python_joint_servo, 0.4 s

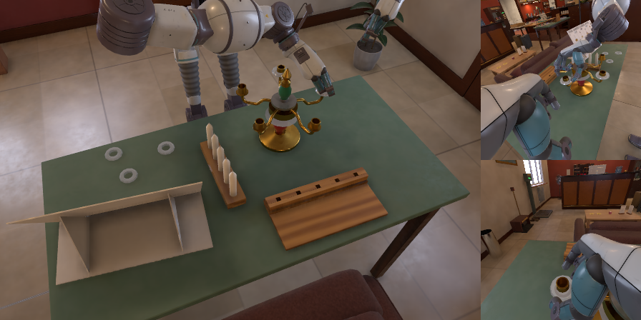R joints 90 14 -111 117 18 -69 141, 516 247 198, 6 55 -83, 100 -8 1, 40, tips 22 16 146, 22 100 147, 9 55 93. L joints 87 103 -97 119 123 -47 -37, 388 447 262, -22 -27 -94, -78 63 0, 40, tips 22 -16 146, 22 -99 147, 8 -54 93. Torso joints 549. Base. Camera 1267 -291 941, -58 20 -79, 32 95 0
right.servo_j([1.579, 0.249, -1.939, 2.039, 0.306, -1.209, 2.456])
right.gripper.move(0.040)
right.move_thumb(0.022, 0.016, 0.146)
right.move_index(0.022, 0.100, 0.147)
right.move_middle(0.009, 0.055, 0.093)
left.servo_j([1.518, 1.790, -1.687, 2.079, 2.147, -0.818, -0.645])
left.gripper.move(0.040)
left.move_thumb(0.022, -0.016, 0.146)
left.move_index(0.022, -0.099, 0.147)
left.move_middle(0.008, -0.054, 0.093)
torso.move(0.549)
base.move(0.000, 0.000, 0.000)

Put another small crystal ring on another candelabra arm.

right.servo_j([1.715, 0.407, -1.933, 2.191, 0.401, -1.077, 2.355])
right.move_index(0.022, 0.100, 0.148)
right.move_middle(0.009, 0.054, 0.092)
left.servo_j([1.516, 1.789, -1.689, 2.078, 2.145, -0.817, -0.644])
left.move_index(0.022, -0.100, 0.148)
